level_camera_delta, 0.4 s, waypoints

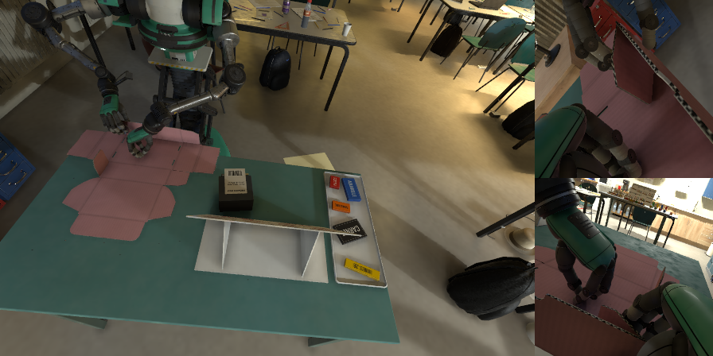R -494 728 780, 40 88 -27, 1 -30 -95, 27, tips 15 29 123, 20 69 125, 4 74 124, -13 72 122, -27 74 109. L -407 761 685, -1 99 -17, 100 0 -6, 0, tips 11 -44 119, 23 -44 122, 3 -50 125, -12 -50 122, -28 -53 109. Base. Camera 1557, 10 78 62, 99 -13 0

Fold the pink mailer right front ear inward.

R503500501500491500497t500502500i500498500m500496500r500494500l500494500 L502509500500499499500t498503501i504490504m500498501 B500499500
